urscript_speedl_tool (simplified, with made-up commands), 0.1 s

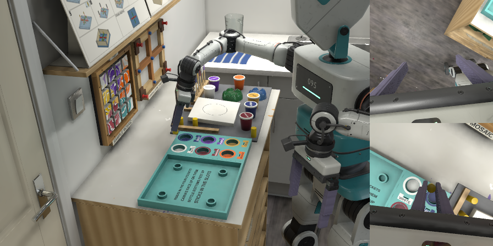R -89 858 1542, -29 96 -2, -6 0 100, 21. L 277 776 927, -9 100 -3, -33 0 95, 128. Base. Camera 953, -3 48 88, 100 6 0

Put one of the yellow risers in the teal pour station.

right: speedl(in_tool([0.043, -0.270, 0.036, 0.03, 0.00, -0.10]), a=5)
right: rq_move(255)
left: speedl(in_tool([0.000, 0.000, 0.000, 0.00, 0.00, 0.00]), a=5)
left: rq_move(0)
set_base([0.000, 0.000, 0.00])
